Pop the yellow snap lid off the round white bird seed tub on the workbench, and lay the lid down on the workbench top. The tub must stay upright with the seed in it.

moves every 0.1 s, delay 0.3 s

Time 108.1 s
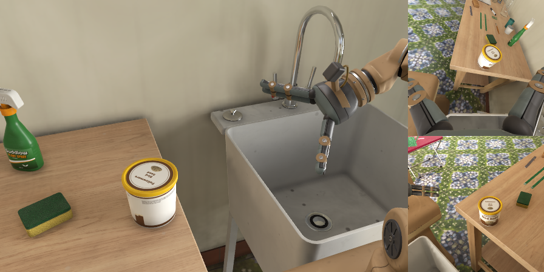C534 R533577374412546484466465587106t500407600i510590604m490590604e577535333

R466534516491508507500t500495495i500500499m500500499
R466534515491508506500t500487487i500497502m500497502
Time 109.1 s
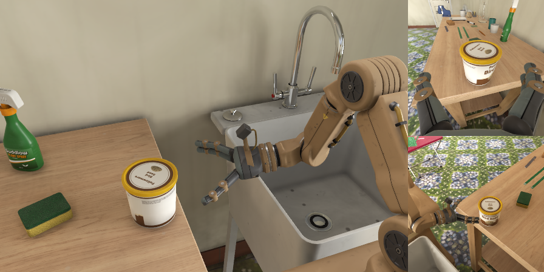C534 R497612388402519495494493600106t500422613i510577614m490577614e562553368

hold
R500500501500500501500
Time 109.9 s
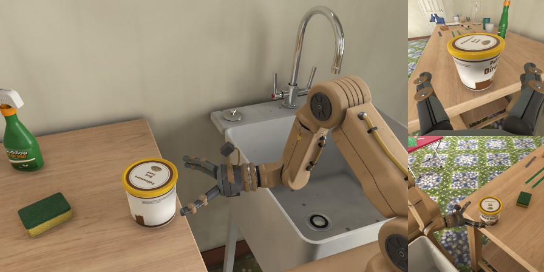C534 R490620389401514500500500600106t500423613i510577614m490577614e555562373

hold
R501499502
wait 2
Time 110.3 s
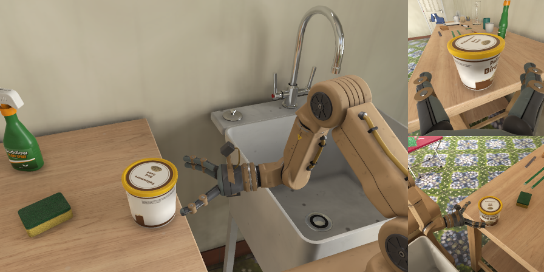C534 R490620389401514501500500600106t500423613i510577614m490577614e555562373

hold
R491502501500500501500t500505504i500495504m500495504
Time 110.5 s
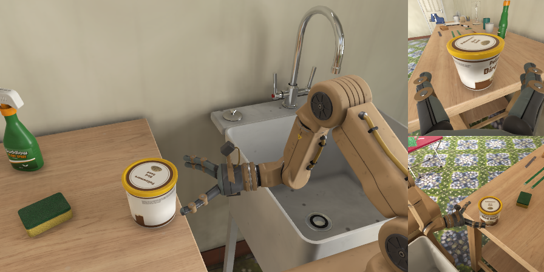C534 R490620389401514500500500600106t500423613i510577614m490577614e555562373

R481504501500500502500
R475504502500500502500t500505504i500495504m500495504
R473503502500500502500t500508505i500493504m500493504
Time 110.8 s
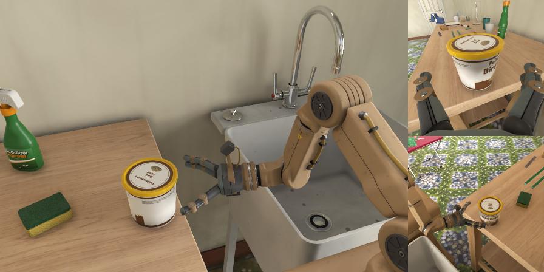C534 R490620389401514500500500600106t500423613i510577614m490577614e555562373

R476502501t500508504i500493504m500493504
R481500501t500508504i500493504m500493504
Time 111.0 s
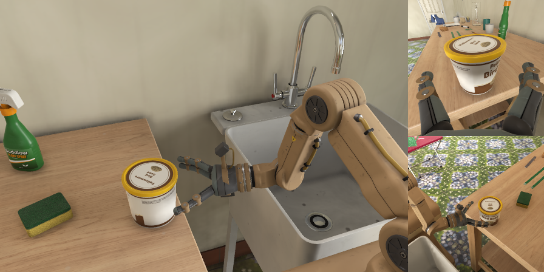C534 R486621390401512500500500600106t500425616i510574616m490574616e552564372

R487500501i500494503m500494503
R493500501t500502501i500494502m500494502
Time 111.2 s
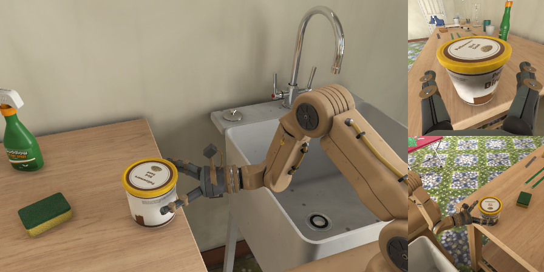C534 R481621390401511500500500600106t500427617i510572618m490572618e548567372

R497500500t500497498i500494501m500494501
Ri500496501m500496501
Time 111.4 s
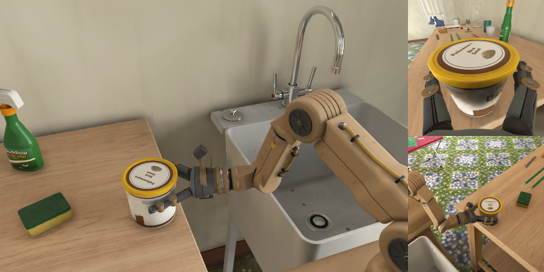C534 R476621390401511500500500600106t500433620i510568620m490568620e546568371

Ri500494500m500494500
R501499501i500494500m500494500
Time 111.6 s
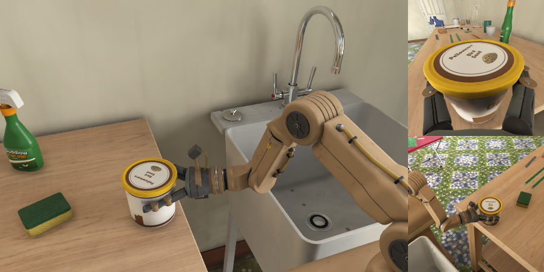C534 R473621390401511500500500600106t500435621i510564622m490564622e545568370

hold
Ri500501500m500495500
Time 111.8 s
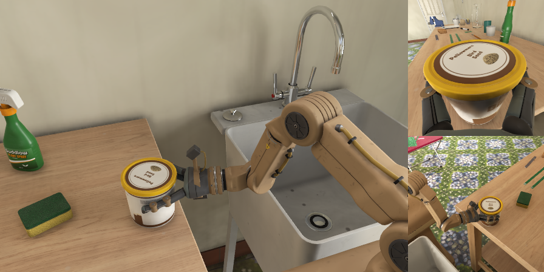C534 R473622390401511500500500600106t500433620i510560623m490560623e544568370

Rt500509504i500497501m500498501
Rt500517506i500490502m500492502
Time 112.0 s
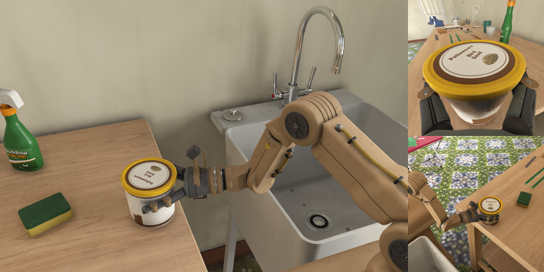C534 R473621390401511500500500600106t500432619i510557623m490556623e544568370

Rt500526507i500483503m500485503
Rt500528506i500478503m500478503
Ri500477503m500477503
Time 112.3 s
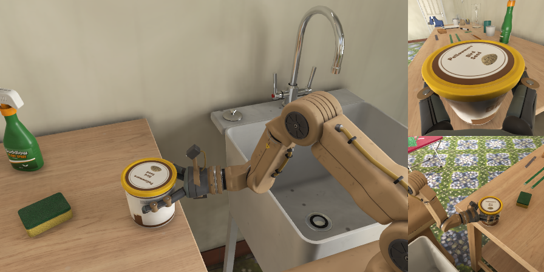C534 R473621390401511500500500600106t500432619i510557623m490555623e545568370

Rt500524504i500476502m500476502
hold
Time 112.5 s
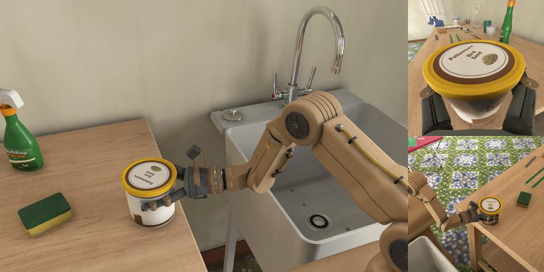C534 R473621390401511500500500600101t500440622i510555623m490554623e545568370

Rt500523503
R501501501
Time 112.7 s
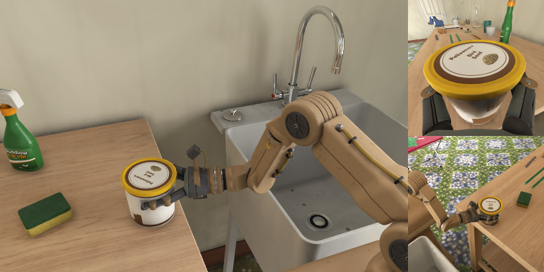C534 R473621390401511500500500600097t500442623i510554623m490553624e545568370

R501502501500500499500
R501503500500500497500
R502504500500500494500
R502505500499500491500
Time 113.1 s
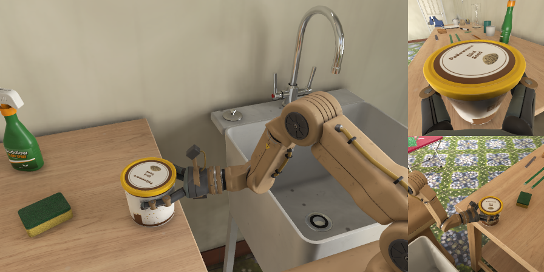C534 R473622390401511500500500600096t500443623i510554624m490553624e544568370

R501505501499500489500
R501505501499500489500
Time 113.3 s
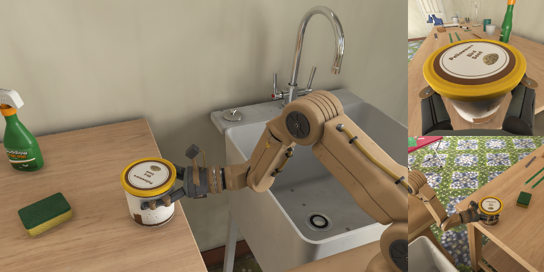C534 R473622390401514500500500600096t500443623i510554623m490553624e544568370

R500505502499500488500
R500505502499500488500
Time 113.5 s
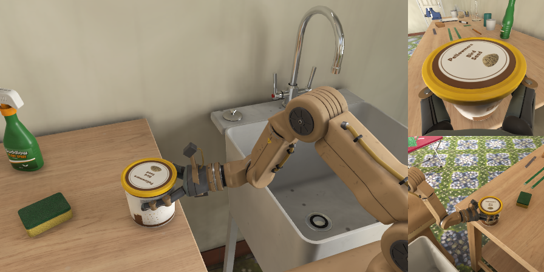C534 R473622390402518501500500600096t500442623i510553623m490552624e545566369

R500505502499500488500
R500505501499500489500
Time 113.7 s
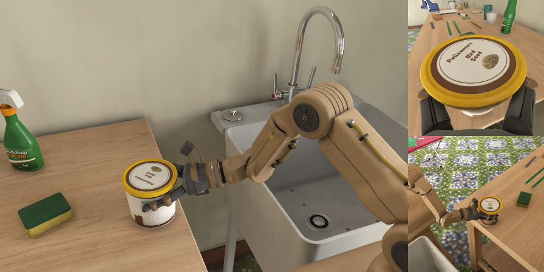C534 R473622390404528501500499600097t500441622i510553623m490552624e546563367

R499505501499500490500m500480501
R500505502500500492500t500528503i500479501
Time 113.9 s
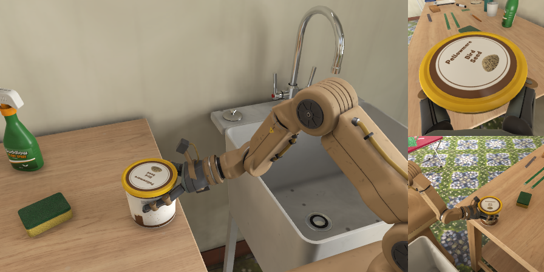C534 R473622390406534501500499600096t500441622i510552624m490551624e546560366

hold
hold
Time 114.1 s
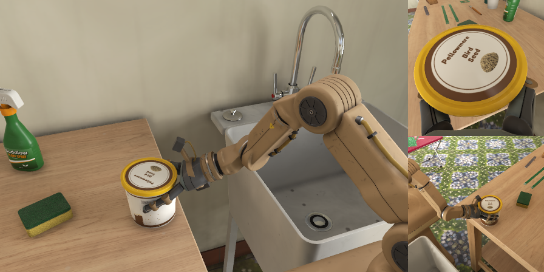C534 R473623390409542500500500600096t500441622i510552623m490551624e546558364

hold
Rt500528503i500478501m500479500
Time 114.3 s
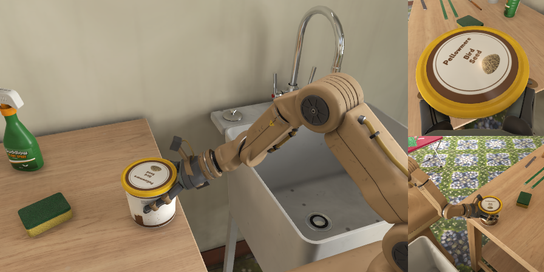C534 R473623390411546501500499600096t500441622i510552623m490551624e547557363

hold
R500504502499500499500
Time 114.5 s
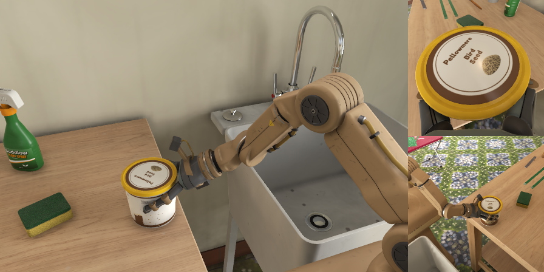C534 R473623390411546501500499600096t500442622i510552623m490551624e547557363

hold
hold
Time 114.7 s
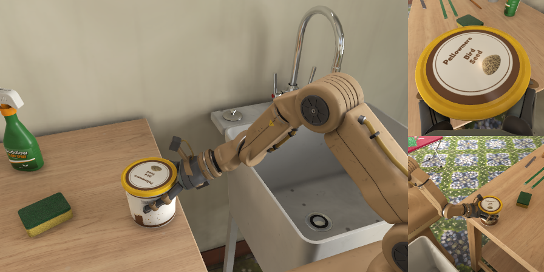C534 R473623390411546501500499600095t500442622i510552623m490551624e547557363

hold
hold
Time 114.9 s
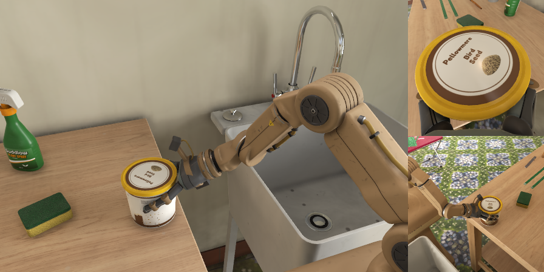C534 R473623390411546500500500600095t500442622i510552623m490552623e547557363

R500503502t500529503m500478501
R500502502t500522503i500484502m500485501
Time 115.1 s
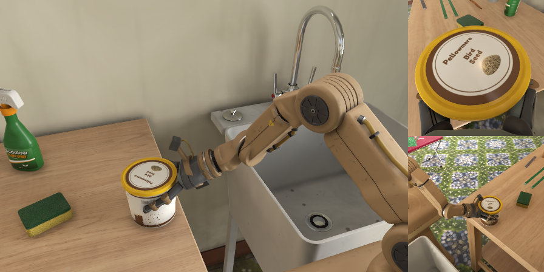C534 R473623390411546500500500600095t500442622i510552623m490552623e547557363

R500501502t500502501i500503500m500504499
Rt500486495i500520494m500521493
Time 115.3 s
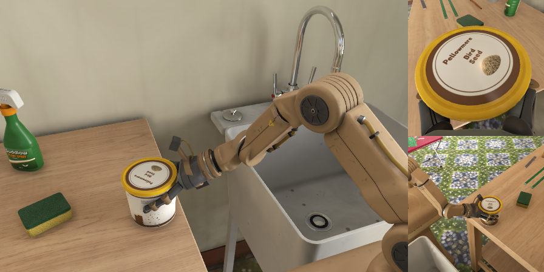C534 R473623390411546500500500600095t500442622i510552623m490552623e547557363

R501500501t500481492i500523492m500524491
Rt500481491i500523490m500522491
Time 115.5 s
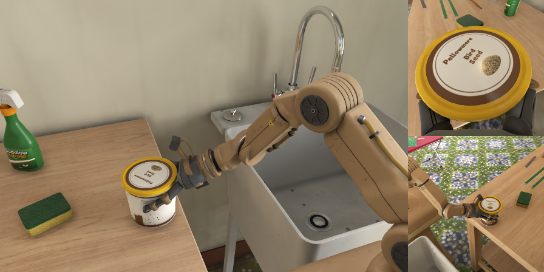C534 R473623390411546500500500600096t500442622i510552623m490552623e547557363

R504499500500500498500t500489494i500516491m500510495
R507498500500500496500t500496498i500505497
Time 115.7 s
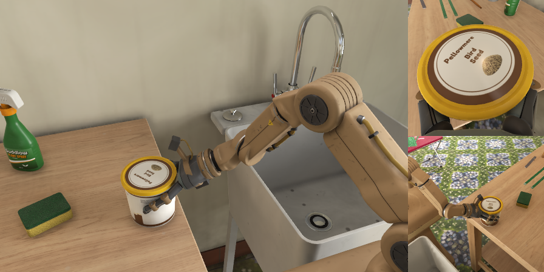C534 R473623390412547500500500600103t500440621i510557622m490557622e547557363

R510495500500500493500i500499501
R511492500500500490500i500496502
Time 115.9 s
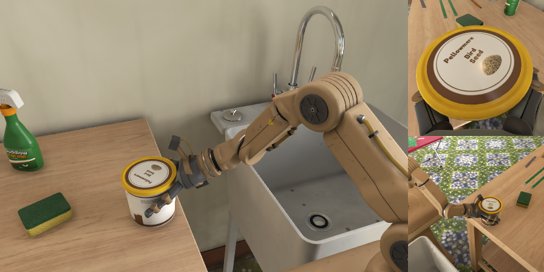C534 R473623390412547500500500600106t500426616i510573616m490573616e547557363

R508489500500500486500t500501500
R504485500501500484500t500501500
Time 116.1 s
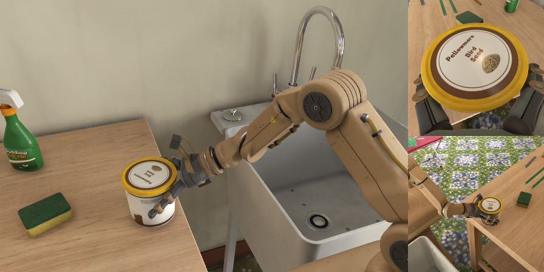C534 R475622390414551500500500600106t500422613i510580612m490577614e548556362

R500483500501500484500
R497484500500500484500
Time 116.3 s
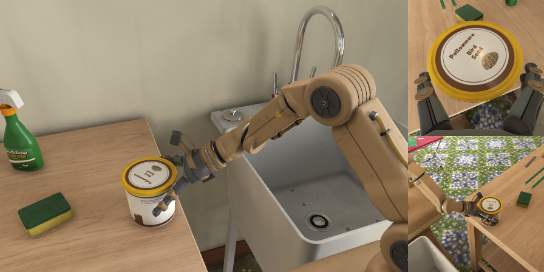C534 R477621390417556500500500600106t500422613i510578614m490577614e549553360

R495485501500500484500
R495487501501501485500
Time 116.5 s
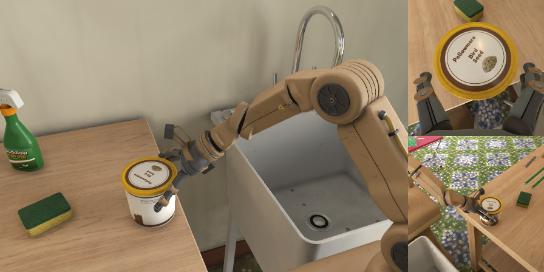C534 R478617389426568501500499600106t500423613i510576614m490577614e550550357

R495491501501501488500
R497495501500500490500
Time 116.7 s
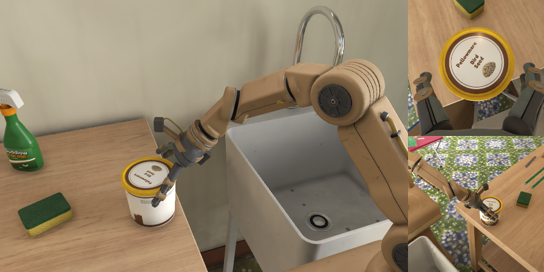C534 R477614389435576501500499600106t500423613i510576614m490577614e549549355

R499498501500500494500
hold
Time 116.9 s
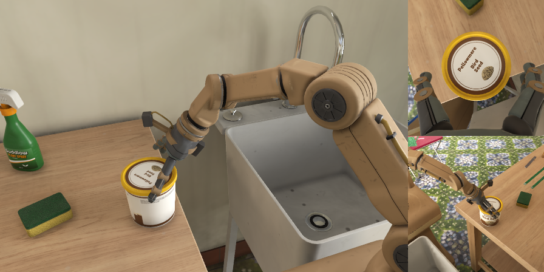C534 R476611389444583502500498600106t500423613i510576614m490577614e547550355

hold
hold
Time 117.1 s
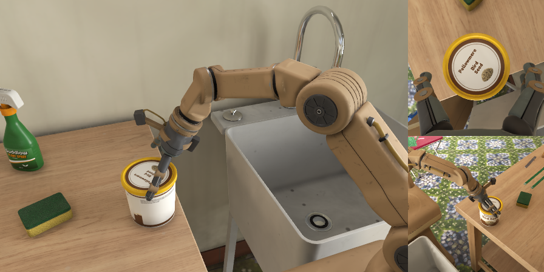C534 R475610389450586502500498600106t500423613i510576614m490577614e545552355

hold
R499503501t500504503i500496503m500495504
R498506502
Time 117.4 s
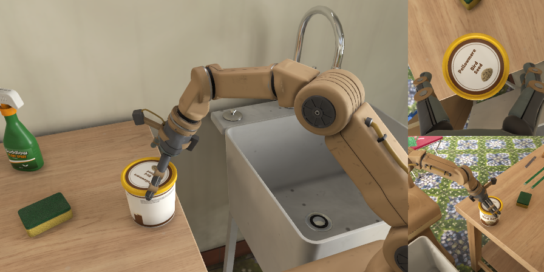C534 R475610390450587502500498600106t500423613i510576614m490577614e544553355

R497507502t500504503m500495504
R498506502t500504503i500496503m500493504
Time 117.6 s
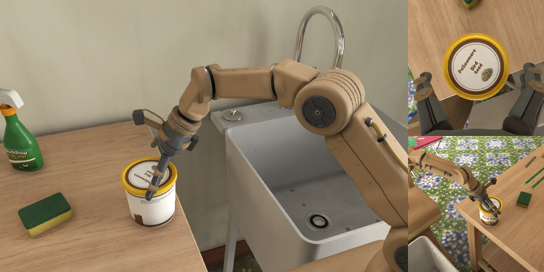C534 R475610390450587502500498600106t500423613i510576614m490577614e544553355

R499504501t500505503i500496503m500493504
R499502501t500505503i500496503m500493504
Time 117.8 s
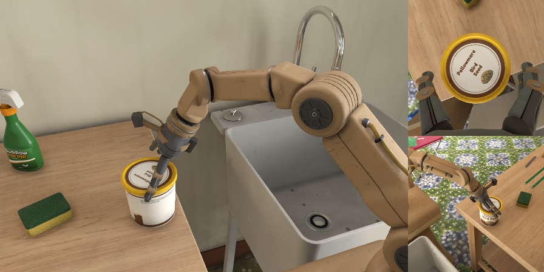C534 R474612390450587502500498600106t500426616i510573617m490573617e543554356

R500501501t500505503i500495503m500494503
Ri500494503m500494502
